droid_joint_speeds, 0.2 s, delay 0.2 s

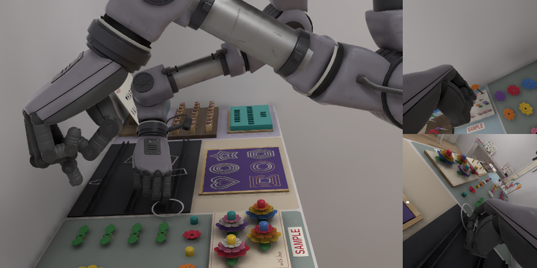R joints -10 13 86 51 -74 -107, 304 -256 6, 15 -1 -99, -5 100 -2, 0, tips 15 39 108, 21 52 110, 5 44 71, -11 40 63, -27 38 57. L joints -10 4 132 3 -85 3, 394 281 283, 0 0 -100, -100 0 0, 0, tips 21 -44 80, 20 -47 125, 5 -44 74, -11 -40 66, -27 -37 59. Torso joints 742. Base. Camera 315 870 500, -9 -95 -30, -99 12 -7

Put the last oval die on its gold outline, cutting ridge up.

[-0.13, 0.12, 0.50, -0.06, -0.29, 0.78, 1.00, 0.000, 0.000, 0.000, 0.000, 0.000, 0.000, 0.000, 0.000, -0.012, 0.000, 0.000, -0.006, 0.000, 0.000, -0.005, 0.00, 0.00, 0.00, 0.00, 0.00, 0.00, 1.00, 0.000, 0.000, 0.000, 0.000, 0.000, 0.000, 0.000, 0.000, 0.000, 0.000, 0.000, 0.000, 0.000, 0.000, 0.000, 0.000, 0.000, 0.000, 0.00]
